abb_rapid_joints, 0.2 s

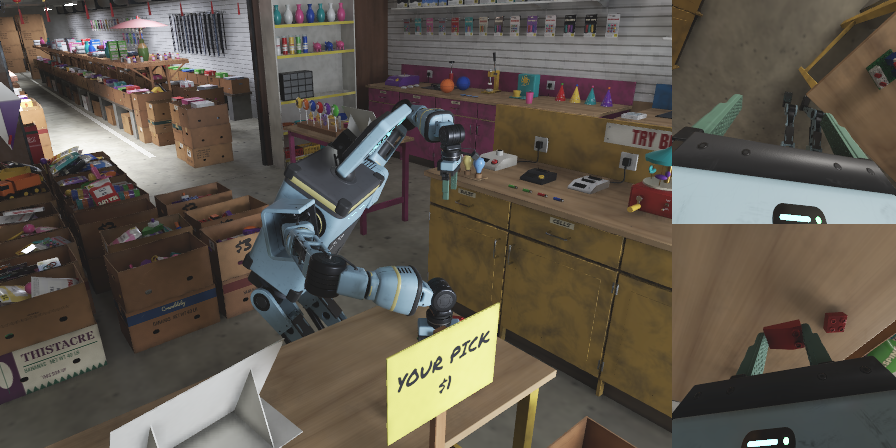R joints 125 53 -109 88 -86 75 -75, 559 -357 77, 0 0 -100, 94 33 0, 47. L joints 7 140 42 109 134 -82 45, 433 248 362, 1 0 -100, 0 -100 0, 110. Torso joints 363. Base. Camera 842 -1535 984, -41 83 -38, 90 43 -4
T_ROB_R: MoveAbsJ [125.3,52.7,-109.4,87.8,-86.1,74.7,-75.4], vmax, fine, tool0;
T_ROB_R: g_MoveTo 46.8;
T_ROB_L: MoveAbsJ [6.7,140.2,42.3,109.2,134.5,-82.0,45.0], vmax, fine, tool0;
T_ROB_L: g_MoveTo 110.0;
Set_torso [362.8];
Set_base [0.0,0.0,0.0];

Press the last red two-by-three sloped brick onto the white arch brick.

T_ROB_R: MoveAbsJ [127.8,50.4,-111.0,95.0,-86.0,74.9,-49.8], vmax, fine, tool0;
T_ROB_R: g_MoveTo 36.9;
